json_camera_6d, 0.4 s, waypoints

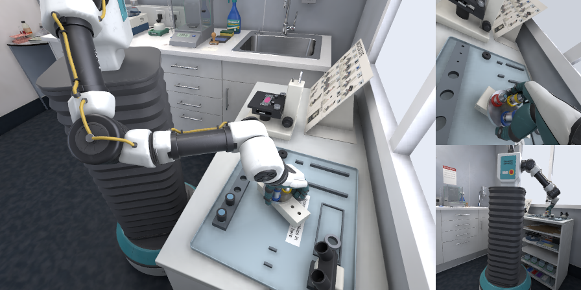R 170 136 617, 3 77 64, 85 -36 40, 67, tips 16 8 125, 21 92 125, 4 86 126, -12 83 122, -27 86 109. Base. Camera 1382, -3 -76 -65
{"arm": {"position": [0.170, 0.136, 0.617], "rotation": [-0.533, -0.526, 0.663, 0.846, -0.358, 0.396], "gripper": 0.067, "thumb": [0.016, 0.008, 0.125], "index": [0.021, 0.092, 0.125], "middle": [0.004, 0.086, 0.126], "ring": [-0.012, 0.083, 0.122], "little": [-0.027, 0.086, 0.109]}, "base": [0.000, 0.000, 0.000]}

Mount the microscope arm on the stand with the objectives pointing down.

{"arm": {"position": [0.170, 0.138, 0.620], "rotation": [-0.531, -0.526, 0.664, 0.847, -0.357, 0.394], "gripper": 0.052, "thumb": [0.017, 0.036, 0.121], "index": [0.020, 0.072, 0.124], "middle": [0.005, 0.078, 0.124], "ring": [-0.012, 0.084, 0.122], "little": [-0.027, 0.086, 0.109]}, "base": [0.000, 0.000, 0.000]}
